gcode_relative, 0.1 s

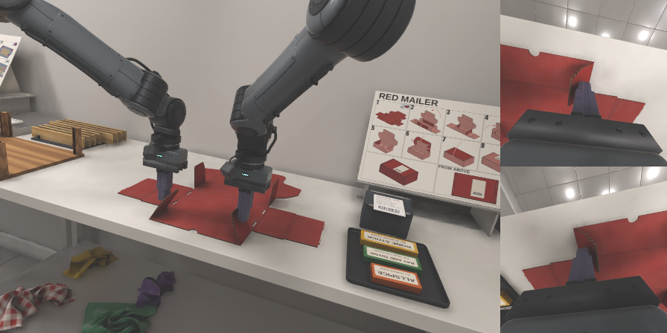R 89 -104 56, 0 0 -100, 1 100 0, 0. L 92 109 56, 0 0 -100, 1 100 0, 0. Base. Camera -574 -298 398, 91 27 -31, 31 -94 11

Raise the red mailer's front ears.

T1 G91 G1 X-0.1 Y5.5 Z-7.6
T2 G91 G1 X-0.3 Y-4.6 Z-6.9
